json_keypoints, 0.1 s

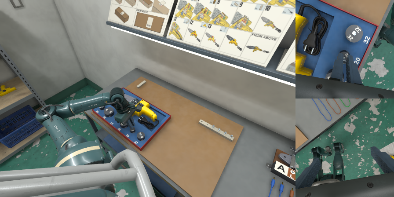R 382 -292 1159, 0 0 -100, 0 -100 0, 110. L 270 423 894, 15 -18 -97, -85 -53 -3, 9. Base. Camera 152 -43 1561, 30 64 -71, 89 -46 -4
{"right": {"points": [381.5, -292.0, 1278.7, 381.6, -227.0, 1158.7, 381.5, -357.0, 1158.6]}, "left": {"points": [252.4, 444.2, 1010.5, 258.2, 415.3, 893.4, 282.5, 430.3, 894.3]}, "base": [0.0, 0.0, 0.000]}

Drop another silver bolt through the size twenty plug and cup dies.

{"right": {"points": [381.5, -292.1, 1278.6, 381.6, -227.1, 1158.6, 381.5, -357.1, 1158.6]}, "left": {"points": [252.3, 444.1, 1005.5, 261.9, 417.5, 888.5, 278.8, 428.1, 889.2]}}
